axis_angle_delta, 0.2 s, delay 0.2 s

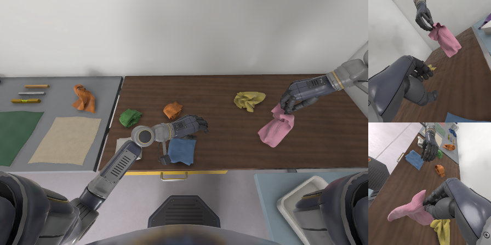R 426 -375 1039, -1 0 -100, 14 99 0, 0, tips 13 44 124, 22 51 126, 2 50 125, -12 47 122, -27 49 109. L 396 -65 921, 21 -52 -83, -31 77 -56, 36, tips 15 -22 124, 21 -72 125, 4 -72 125, -12 -73 122, -28 -74 109. Base. Head 0 57. Camera 102 -2 1470, 54 0 -84, 0 -100 0

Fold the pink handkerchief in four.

right position: -0.2 0.3 -1.6; rotation: 0.12 -0.04 -0.99 3.7; thumb: 0.8 3.7 -2.2; index: -0.3 -2.5 -1.3; middle: 0.3 -1.1 -0.6; ring: 0.0 0.0 0.0; little: 0.0 0.0 0.0
left position: 0.0 0.0 0.0; thumb: 0.0 0.0 0.0; index: 0.0 0.0 0.0; middle: 0.0 0.0 0.0; ring: 0.0 0.0 0.0; little: 0.0 0.0 0.0
base: 0.0 0.0 0.0
